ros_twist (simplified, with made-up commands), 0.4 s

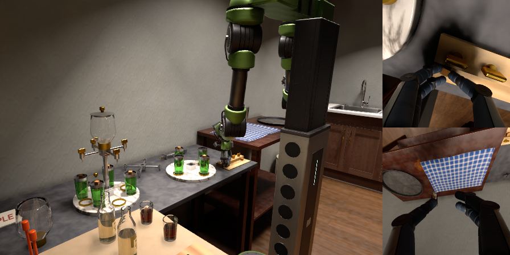R 305 -700 494, 50 -4 -87, 9 100 0, 34, tips 0 -26 146, 12 25 147, -12 25 146. L 359 -112 27, -17 8 -98, 18 -98 -11, 5, tips 0 11 144, 12 -15 147, -12 -7 143. Base. Camera -514 1117 608, 67 -70 -23, -72 -70 2

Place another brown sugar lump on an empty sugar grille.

right_twist: {linear: {x: 0.000, y: 0.000, z: 0.000}, angular: {x: 0.00, y: 0.00, z: 0.00}}
right_gripper: {position: 0.034}
right_thumb: {thumb_x: 0.000, thumb_y: 0.000, thumb_z: 0.000}
right_index: {index_x: 0.000, index_y: 0.000, index_z: 0.000}
right_middle: {middle_x: 0.000, middle_y: 0.000, middle_z: 0.000}
left_twist: {linear: {x: 0.002, y: 0.003, z: 0.042}, angular: {x: 0.00, y: 0.00, z: 0.00}}
left_gripper: {position: 0.000}
left_thumb: {thumb_x: 0.000, thumb_y: 0.000, thumb_z: 0.000}
left_index: {index_x: 0.000, index_y: 0.000, index_z: 0.000}
left_middle: {middle_x: 0.000, middle_y: 0.000, middle_z: 0.000}
cmd_vel: {linear: {x: 0.000, y: 0.000}, angular: {z: 0.000}}
